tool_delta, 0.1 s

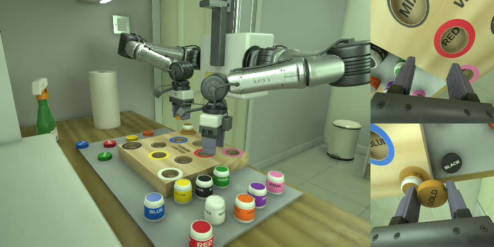R -14 251 936, 0 100 0, -60 0 80, 46. L 84 271 663, 0 100 0, 47 0 88, 55. Base. Camera 366, 0 29 96, 100 -1 0

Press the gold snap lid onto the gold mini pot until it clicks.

R497473496500500500490 L467466509501499516500
